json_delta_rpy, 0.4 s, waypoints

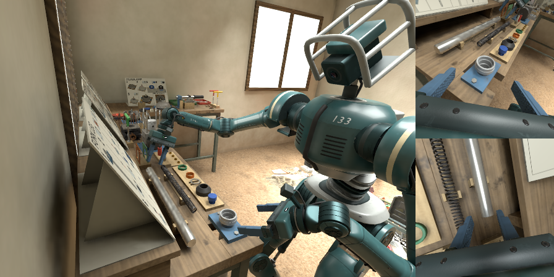R 562 -398 72, 38 25 -89, 91 8 41, 46. L 374 53 76, 44 -76 -47, -86 -50 0, 110. Base. Camera 722 462 488, -40 -86 -33, -91 40 7

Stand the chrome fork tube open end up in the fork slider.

{"right": {"position": {"x": 23.1, "y": 12.4, "z": -43.5}, "rotation": {"roll": -0.7, "pitch": 0.1, "yaw": 0.0}}, "left": {"position": {"x": 0.0, "y": 0.0, "z": 0.2}}, "base": {"forward": 0.0, "left": -0.1, "turn_left": 0.0}}
